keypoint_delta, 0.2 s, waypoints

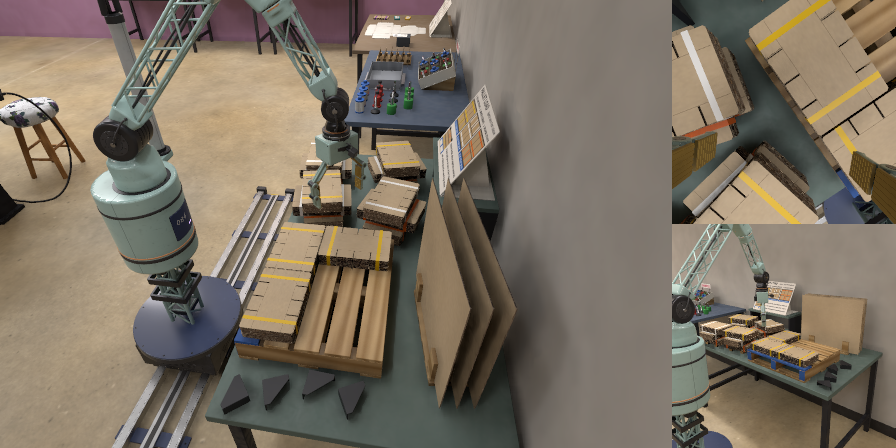R -11 828 1182, 1 100 -1, -80 0 -61, 172. Base. Camera 1055, -2 63 78, 100 3 0

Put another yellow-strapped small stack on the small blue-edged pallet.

R482502549518501481478501527 B500500500
